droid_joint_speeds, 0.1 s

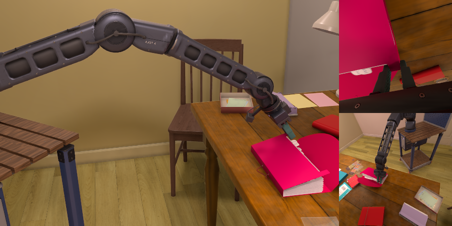R joints -45 68 -3 53 -1 26 5, 937 668 63, 42 35 -83, -64 77 0, 21. Camera 1287 -644 689, -50 78 -38, 85 53 -4

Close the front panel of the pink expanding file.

[0.00, 0.00, 0.00, 0.00, 0.00, 0.00, 0.00, 0.83]
